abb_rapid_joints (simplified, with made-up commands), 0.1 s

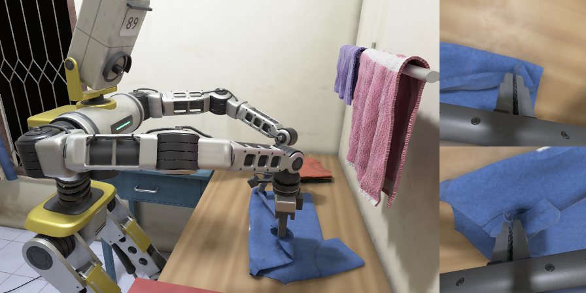R joints 96 2 -116 49 -68 75 -139, 567 -39 66, 1 0 -100, -4 100 0, 3. L joints 92 30 -112 62 -68 90 -149, 496 228 45, -34 -1 -94, -3 100 0, 3. Torso joints 326. Base. Camera 532 -734 563, -18 92 -36, 98 20 1
T_ROB_R: MoveAbsJ [96.1,2.1,-116.3,49.3,-68.1,74.7,-139.3], v10, fine, tool0;
T_ROB_R: g_MoveTo 3.4;
T_ROB_L: MoveAbsJ [92.3,29.6,-111.9,62.4,-67.9,89.6,-149.1], v10, fine, tool0;
T_ROB_L: g_MoveTo 3.2;
Set_torso [326.5];
Set_base [0.0,0.0,0.0];

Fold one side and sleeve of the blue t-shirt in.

T_ROB_R: MoveAbsJ [102.8,8.0,-116.0,64.9,-67.9,74.3,-131.2], v800, fine, tool0;
T_ROB_R: g_MoveTo 0.6;
T_ROB_L: MoveAbsJ [95.6,35.3,-111.9,74.1,-69.9,86.3,-143.3], v500, fine, tool0;
T_ROB_L: g_MoveTo 1.4;
Set_base [0.1,0.0,0.0];
